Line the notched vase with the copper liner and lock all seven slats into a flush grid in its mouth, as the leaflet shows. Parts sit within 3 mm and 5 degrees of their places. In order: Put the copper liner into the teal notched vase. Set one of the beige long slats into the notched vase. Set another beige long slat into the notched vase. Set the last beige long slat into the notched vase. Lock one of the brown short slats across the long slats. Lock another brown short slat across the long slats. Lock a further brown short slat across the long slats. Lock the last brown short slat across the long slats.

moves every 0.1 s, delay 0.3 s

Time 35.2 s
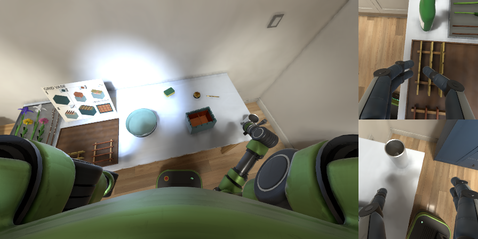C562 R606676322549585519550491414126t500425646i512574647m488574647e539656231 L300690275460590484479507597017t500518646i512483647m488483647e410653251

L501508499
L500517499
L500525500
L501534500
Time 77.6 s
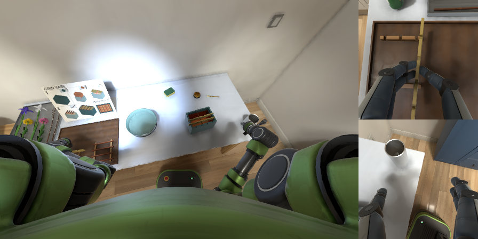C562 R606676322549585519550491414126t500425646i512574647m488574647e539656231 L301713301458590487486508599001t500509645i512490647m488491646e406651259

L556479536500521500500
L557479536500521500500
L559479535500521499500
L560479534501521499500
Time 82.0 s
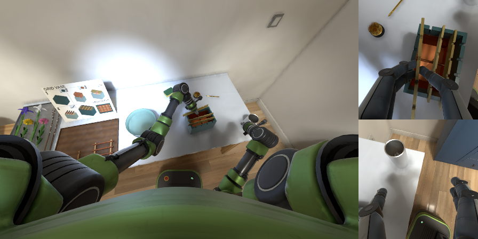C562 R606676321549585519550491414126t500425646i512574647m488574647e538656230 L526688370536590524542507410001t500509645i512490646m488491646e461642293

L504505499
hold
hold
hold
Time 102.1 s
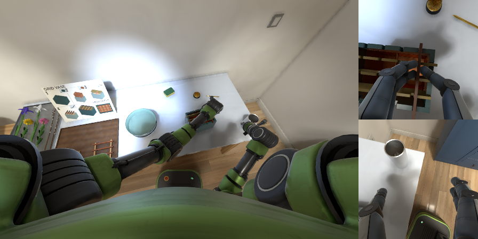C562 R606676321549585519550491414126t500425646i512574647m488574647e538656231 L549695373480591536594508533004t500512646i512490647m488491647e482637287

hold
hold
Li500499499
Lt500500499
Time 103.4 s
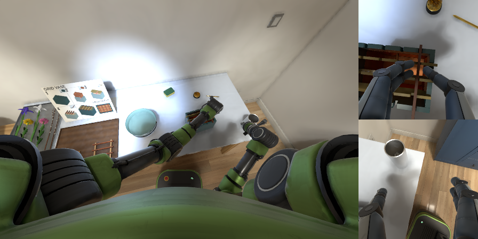C562 R606676321549585519550491414126t500425646i512574647m488574647e538656231 L549695373480591536594508533016t500517645i512484646m488484647e482637287

Lt500496500i500504500m500504500
Lt500496500i500504500m500505500
Lt500501500i500505500m500500499
Li500505500m500500499
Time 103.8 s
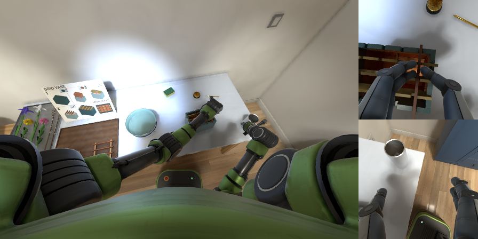C562 R606676321549585519550491414126t500425646i512574647m488574647e538656231 L549695373480591536594508533005t500512645i512489646m488490647e482637287

Lt500498499i500499500m500503499
Lt500495499i500500499m500505499
L499500500
L498499501
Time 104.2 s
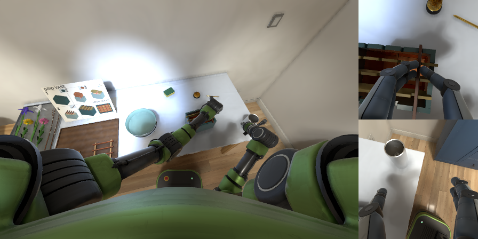C562 R606676321549585519550491414126t500425646i512574647m488574647e538656231 L549695373480591536594508533003t500512645i512493647m488491647e482637287

L498499501
L498499501t500498499m500504499
L498498501t500499500m500501500
Lt500501500i500499500m500499500
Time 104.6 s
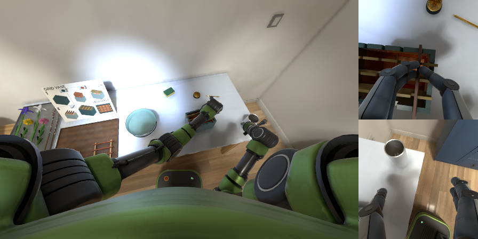C562 R606676321549585519550491414126t500425646i512574647m488574647e538656231 L549695373480591536594508533001t500510645i512494646m488491647e482637287

L499497500t500502500i500497500m500498500
L499498500t500504500i500496500m500497499
Lt500505500i500495500m500496499
Lt500508500i500493501m500494500
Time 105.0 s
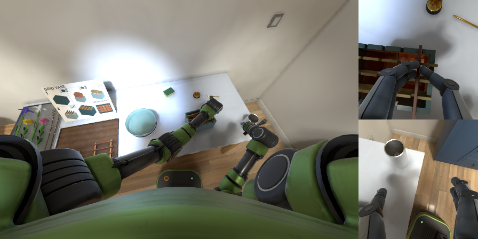C562 R606676321549585519550491414126t500425646i512574647m488574647e538656231 L549695373480591535594508533001t500510646i512493646m488490647e482637287

Lt500508500m500495500
Lt500507501i500496501
Lt500505501
hold
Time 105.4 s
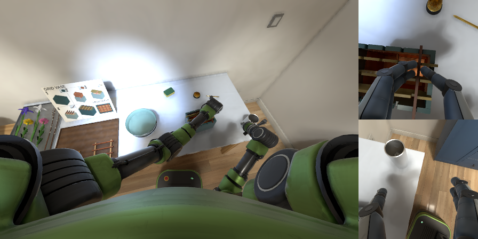C562 R606676321549585519550491414126t500425646i512574647m488574647e538656231 L549695373480591535594508533010t500514645i512488646m488486647e482637287

Li500499500
L499500500
L499501500t500497501i500505500m500505500
Lt500496500
Lt500495500i500505500m500505500
Lt500495500i500505500m500505500
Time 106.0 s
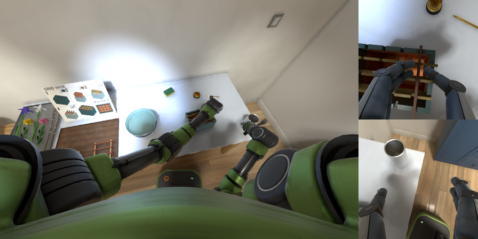C562 R606676321549585519550491414126t500425646i512574647m488574647e538656231 L549695373480591535594508533019t500520645i512484647m488483647e482637287

Lt500495500i500505500m500505500
Lt500494500i500506500m500505500
Lt500494500i500506500m500506500
Lt500494500m500500499
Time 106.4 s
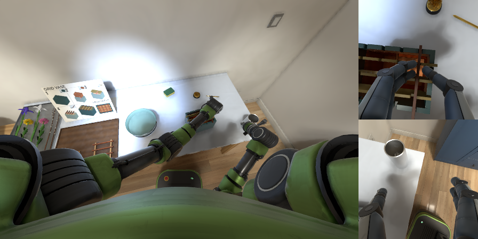C562 R606676321549585519550491414126t500425646i512574647m488574647e538656231 L549695373480591536594508533010t500516646i512489647m488489647e482637287

Lt500498499i500502499m500503499
Lt500496498i500502499m500505498
L498500501i500502499m500506498
L497500502t500496498m500507498
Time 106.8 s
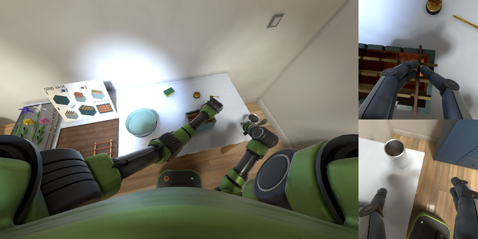C562 R606676321549585519550491414126t500425646i512574647m488574647e538656231 L549695373480591536594508533001t500511647i512494647m488491648e482637287

L497500503i500502499m500506498
hold
L497499503t500498500i500501500m500503499
L497498503t500500501i500500501m500499500
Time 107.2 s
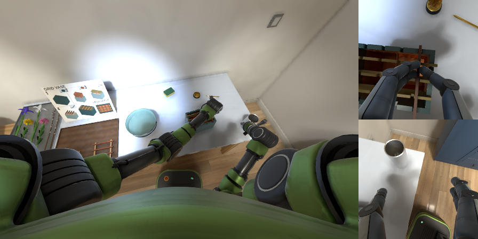C562 R606676321549585519550491414126t500425646i512574647m488574647e538656231 L549695373480591535594508533000t500511646i512496646m488492647e482637287

Lt500502500i500498500m500498500
Lt500503500i500497500m500497500
L498498503t500505500i500495500m500496500
Lt500509500i500488500m500492499
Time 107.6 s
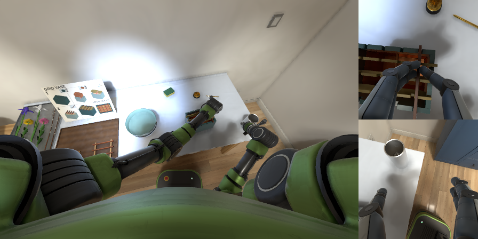C562 R606676322549585519550491414126t500425646i512574647m488574647e538656231 L549695374480591535594508533001t500511646i512496647m488491648e482636288

Lt500510500i500486500m500494499
Lt500511501i500490500
Lt500510502i500497501m500499500
Lt500509502
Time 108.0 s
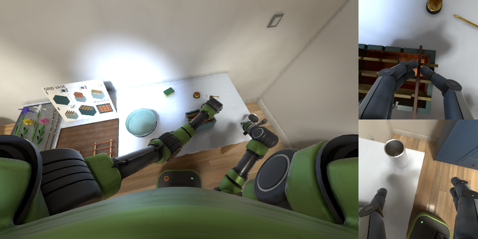C562 R605676322549585519550491414126t500425646i512574647m488574647e538656231 L548695373480591535594508533009t500514644i512488646m488485647e482636288

Lt500509502
L499499503i500501500
L499500503t500502502i500505500m500504500
Lt500499502i500506500m500505500
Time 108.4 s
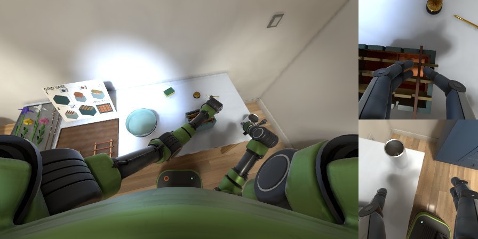C562 R606676322549585519550491414126t500425646i512574647m488574647e538656231 L549695374480591535594508533018t500518644i512483647m488483647e482636288

Lt500498501i500506500m500505500
Lt500497501i500506500m500505500
L497501502t500496501i500506500m500505500
Lt500496501i500506500m500506500
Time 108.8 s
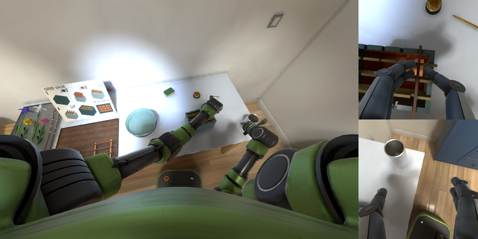C562 R606676322549585519550491414126t500425646i512574647m488574647e538656231 L549695374480591535594508533014t500518645i512487647m488487647e482636288

Lt500495500m500501500
Lt500493499m500500499
Lt500493499
L496500503t500493499
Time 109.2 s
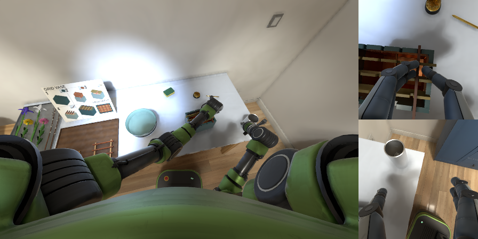C562 R605676322549585520550491414126t500425646i512574647m488574647e538656231 L549695374480591535594508533006t500515646i512494647m488490648e482636288

L496500504t500493499
Lt500497499i500502499m500502499
Lt500497498i500503499m500503499
Lt500500499i500500499m500501499
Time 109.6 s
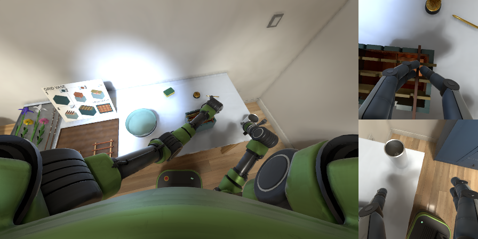C562 R605676322549585519550491414126t500425646i512574647m488574647e538656231 L549695374480591535594508533002t500511646i512495647m488489647e482636288

L497498503t500504500i500493500m500497500
L497498503t500507500i500489500m500494500
Lt500507500i500490500
Lt500508501i500491500
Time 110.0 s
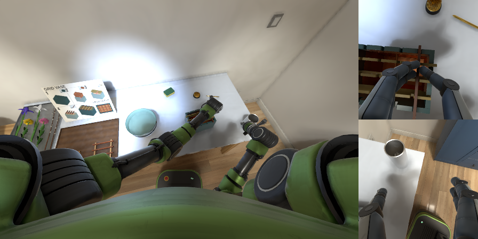C562 R605676322549585519550491414126t500425646i512574647m488574647e538656231 L549695374480591535594508533001t500511645i512495646m488490646e482636288

Lt500508501i500496500
Lt500508502i500499500
hold
Lt500507502
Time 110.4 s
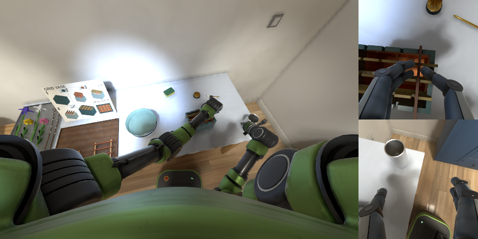C562 R606676321549585519550491414126t500425646i512574647m488574647e538656231 L549695374480591535594508533013t500514644i512483646m488484647e482636288

Lt500507502
hold
Lt500507502
L498500503
L498501503t500498501i500504500m500505500
Lt500497501
Lt500497501i500505500m500505500
Lt500496500i500505500m500505500
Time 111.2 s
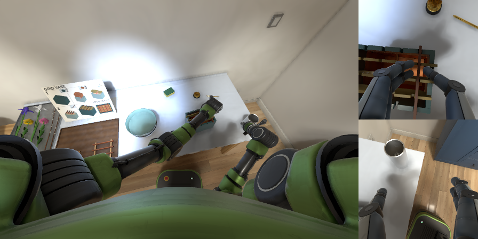C562 R606676322549585519550491414126t500425646i512574647m488574647e538656231 L549695374480591535594508533017t500518645i512483646m488484647e482636288

Lt500495500i500505500m500505500
Lt500495500i500505500m500501500
Lt500494500i500505500m500500499
Lt500494499i500505500
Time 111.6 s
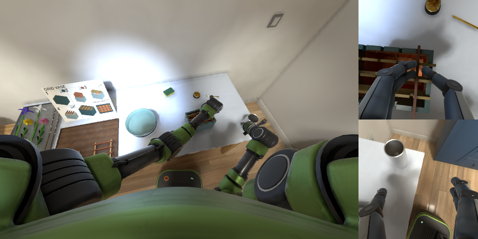C562 R605676322549585519550491414126t500425646i512574647m488574647e537656231 L549695374480591535594508532009t500515646i512489647m488489647e482636288

Lt500494499i500503500
Li500501500
Lt500496498i500503499m500503499
L495500504
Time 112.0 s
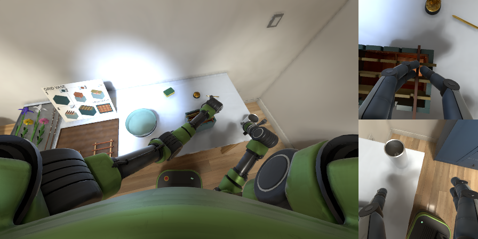C562 R605676322549585519550491414126t500425646i512574647m488574647e538656231 L549695374480591535594508533003t500512646i512494647m488489647e482636288

Lt500496498m500504499
Lm500503499
Lt500498500i500501500m500501500
L497499503t500500501i500499500m500499500
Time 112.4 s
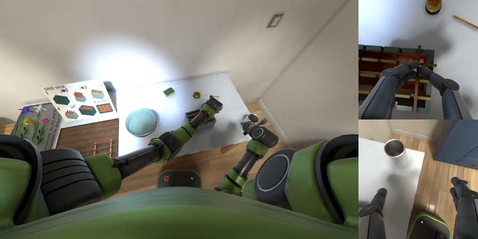C562 R605676322549585519550491414126t500425646i512574647m488574647e538656231 L549695374480591535594508533000t500510645i512495647m488490646e482636288

L497498503t500502500i500498500m500498500
Lt500504500i500497500m500497500
Lt500505500i500496500m500496500
Lt500508500i500489500m500494500
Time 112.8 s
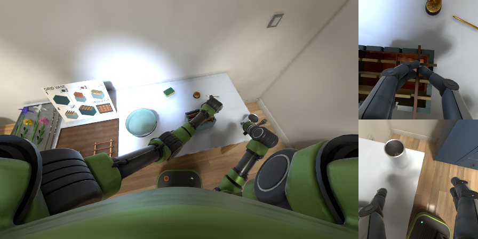C562 R605676322549585519550491414126t500425646i512574647m488574647e538656231 L549695374480591535594508533001t500510645i512494647m488489647e482636288

Lt500509501i500487500m500497500
Lt500510501i500492500
Lt500510502i500498500
Lt500509502
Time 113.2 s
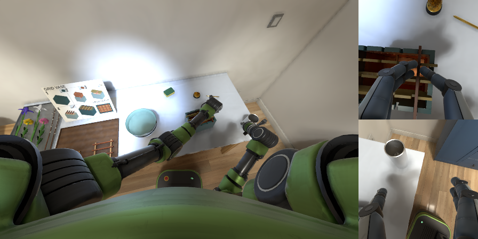C562 R606676321549585519550491414126t500425646i512574647m488574647e538656231 L548695374480591535594508533009t500512644i512488646m488484647e482636288

Lt500510503i500499500m500498500
L499497502t500510503i500499500
L499495501t500510503
L498489499
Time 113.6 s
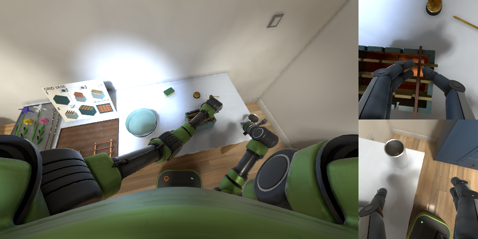C562 R606676322549585519550491414126t500425646i512574647m488574647e538656231 L548695375480591535594508533016t500517644i512483646m488484647e482636289

L496484496501499499500
L491483490500499496500t500499500
L484483482500500493500t500500499i500494500m500494500
L474487475500500489500t500506499i500487500m500488500
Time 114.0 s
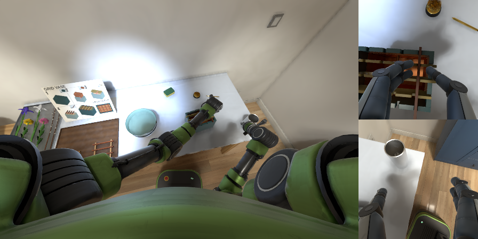C562 R606676322549585519550491414126t500425646i512574647m488574647e538656231 L548693375480591536594508533027t500526647i512482646m488482647e482636288

L465491470500500487500t500506499m500489500
L459496466500500485500
L456498464500501484500
L455499463500501483500i500499500
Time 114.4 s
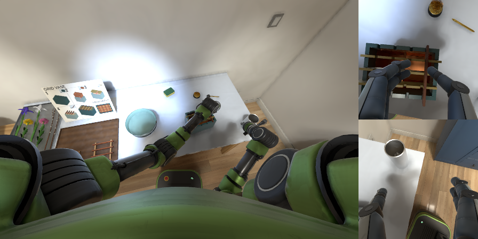C562 R606676321549585519550491414126t500425646i512574647m488574647e537656230 L543688368488593536594500533037t500529646i512474647m488474647e475643282

L456500463500501482500
L458501464500500483500
L461503466500500484500
L467507472499500487500
